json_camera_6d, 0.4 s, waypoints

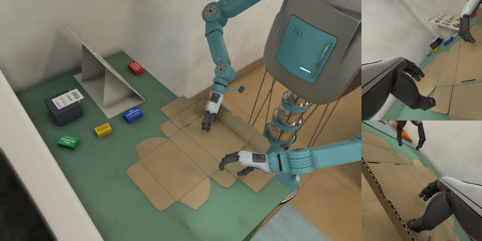R 125 14 1102, -11 78 61, -46 51 -73, 62, tips 15 8 124, 21 85 126, 4 86 125. L 177 170 904, -49 54 69, 86 44 26, 57, tips 15 -11 125, 21 -83 125, 4 -83 125. Base. Camera 849, 2 -67 -74
{"right": {"position": [0.125, 0.014, 1.102], "rotation": [0.882, 0.362, -0.303, -0.459, 0.507, -0.730], "gripper": 0.062, "thumb": [0.015, 0.008, 0.124], "index": [0.021, 0.085, 0.126], "middle": [0.004, 0.086, 0.125]}, "left": {"position": [0.177, 0.170, 0.904], "rotation": [0.162, -0.717, 0.678, 0.857, 0.443, 0.264], "gripper": 0.057, "thumb": [0.015, -0.011, 0.125], "index": [0.021, -0.083, 0.125], "middle": [0.004, -0.083, 0.125]}, "base": [0.000, 0.000, 0.000]}

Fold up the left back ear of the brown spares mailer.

{"right": {"position": [0.126, 0.022, 1.114], "rotation": [0.881, 0.363, -0.303, -0.459, 0.505, -0.730], "gripper": 0.062, "thumb": [0.015, 0.008, 0.124], "index": [0.022, 0.085, 0.126], "middle": [0.004, 0.085, 0.125]}, "left": {"position": [0.174, 0.210, 0.911], "rotation": [0.060, -0.739, 0.671, 0.818, 0.422, 0.391], "gripper": 0.058, "thumb": [0.015, -0.010, 0.124], "index": [0.021, -0.083, 0.125], "middle": [0.004, -0.083, 0.125]}, "base": [0.000, 0.000, 0.000]}
